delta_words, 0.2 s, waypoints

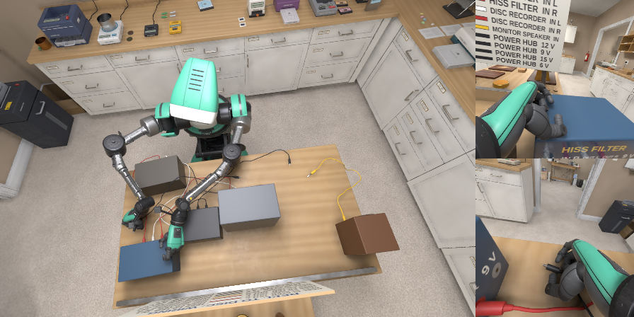R -586 1113 140, -5 90 -44, -99 2 15, 13, tips 17 27 106, 17 67 108, 7 43 75, -10 41 66, -21 39 60. L -378 982 23, -61 60 -51, -41 31 86, 15, tips 22 -26 105, 17 -69 108, 6 -43 74, -10 -40 66, -21 -39 60. Base. Camera 1110, -5 90 43, 100 5 0

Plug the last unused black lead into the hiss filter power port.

R left 1 down 2 near 2 tipaway 0 close 7t500504500i500496500m500500500r500500499l500500499 L left 4 down 11 near 2 tipnear 1 tipright 1 open 9t492510501i500499500m500500500r500500500l500500500 B500500500
